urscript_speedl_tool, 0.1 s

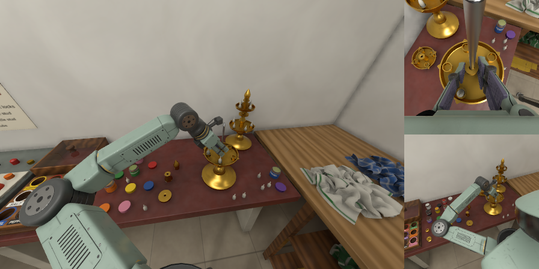R 78 382 435, 54 79 31, 49 0 -87, 26. Base. Camera 566, 0 58 82, 100 0 0

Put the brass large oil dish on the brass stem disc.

speedl(in_tool([-0.031, 0.002, 0.047, 0.00, 0.00, 0.00]), a=5)
rq_move(226)
set_base([0.000, 0.000, 0.00])
